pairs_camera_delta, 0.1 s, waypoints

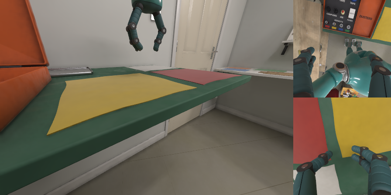R 3 -167 313, 0 92 39, -88 19 -43, 46, tips 0 -32 146, 12 31 146, -12 31 146. L -301 -240 -223, 0 92 39, 73 -27 63, 126, tips 0 75 145, 12 -74 147, -12 -74 147. Base. Head -43 23. Camera 967, 0 -92 -39

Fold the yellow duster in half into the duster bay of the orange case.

R: position x=+0 y=+1 z=+0 rotation rx=+0.1 ry=+0.6 rz=+0.2 grip=+1 thumb thumb_x=+0 thumb_y=-1 thumb_z=+0 index index_x=+0 index_y=-1 index_z=+0 middle middle_x=+0 middle_y=+0 middle_z=+0 | L: position x=+0 y=+0 z=+0 rotation rx=+0.1 ry=-0.1 rz=+0.0 | base forward=-8 left=+2 turn_left=-16.2 | head pan=+0.4 tilt=+0.0
